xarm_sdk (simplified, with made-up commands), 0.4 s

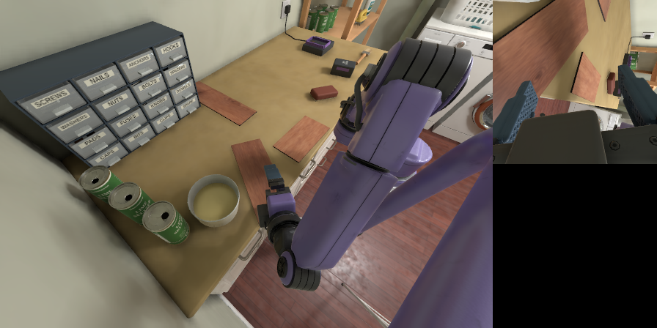R 161 301 92, 71 -53 -46, 43 -19 88, 94. Camera 35 493 501, 44 -38 -82, -65 -76 0
arm.set_servo_cartesian([160.5, 301.3, 91.5, 117.7, 5.2, 56.0])
arm.set_gripper_position(850)

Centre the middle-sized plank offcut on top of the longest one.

arm.set_servo_cartesian([90.3, 338.9, 73.1, 103.3, 0.5, 48.2])
